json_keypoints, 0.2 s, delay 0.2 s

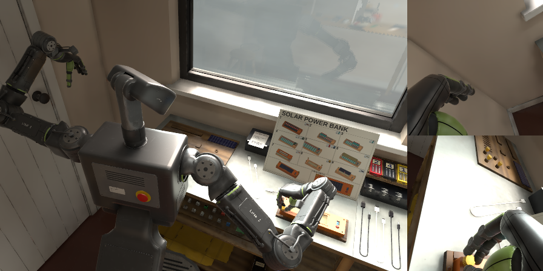R 229 -500 49, 1 3 -100, 59 81 3, 6, tips 13 35 124, 24 58 126, 6 55 125, -10 40 58, -22 41 52. L 400 445 395, 0 0 -100, -100 0 0, 96, tips 15 12 123, 21 -106 124, 4 -106 125, -13 -107 122, -28 -104 102. Base. Camera -596 -346 1006, 77 17 -62, 24 -97 3
{"right": {"points": [227.5, -503.6, 169.0, 221.1, -510.8, 48.7, 236.5, -489.3, 49.5], "thumb": [13.2, 34.9, 124.0], "index": [23.8, 58.0, 126.0], "middle": [6.1, 54.7, 125.1], "ring": [-9.7, 40.3, 57.9], "little": [-21.5, 40.6, 52.4]}, "left": {"points": [400.6, 445.0, 515.0, 342.5, 444.9, 395.1, 458.5, 444.9, 394.9], "thumb": [15.1, 12.0, 123.1], "index": [21.1, -105.6, 124.2], "middle": [4.0, -106.2, 125.3], "ring": [-12.5, -106.9, 121.5], "little": [-28.1, -104.4, 102.2]}, "base": [0.0, 0.0, 0.000]}

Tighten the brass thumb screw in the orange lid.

{"right": {"points": [223.0, -499.4, 168.5, 216.0, -499.5, 48.3, 235.9, -497.4, 48.8], "thumb": [16.9, 46.6, 120.3], "index": [23.0, 51.2, 124.0], "middle": [6.0, 52.0, 124.0], "ring": [-9.6, 41.4, 56.4], "little": [-21.6, 41.8, 50.9]}, "left": {"points": [400.1, 445.2, 515.1, 342.0, 445.1, 395.2, 458.0, 445.2, 395.1]}, "base": [-0.1, 0.0, 0.000]}
